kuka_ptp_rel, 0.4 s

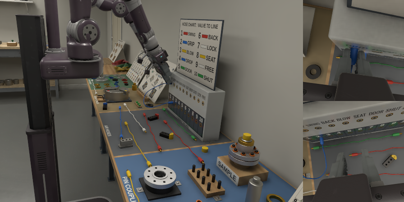R joints -22 -2 64 87 -91 12 109, 470 -68 289, 54 0 -84, 1 -100 0, 29. L joints -10 23 70 55 -99 5 107, 560 121 195, 54 0 -84, 0 -100 0, 13. Torso joints 918. Base. Camera -10 -1231 550, 31 90 -31, 95 -31 4

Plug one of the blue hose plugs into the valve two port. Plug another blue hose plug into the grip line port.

R: PTP_REL {A1 -0.15, A2 -0.70, A3 0.48, A4 0.18, A5 -0.15, A6 0.11, A7 0.26}
L: PTP_REL {A1 -0.10, A2 -1.50, A3 0.46, A4 2.92, A5 0.92, A6 -0.37, A7 -0.70}
L: GRIP(0.0)
SET_base({forward 0.4, left 0.0, turn_left 0.00})
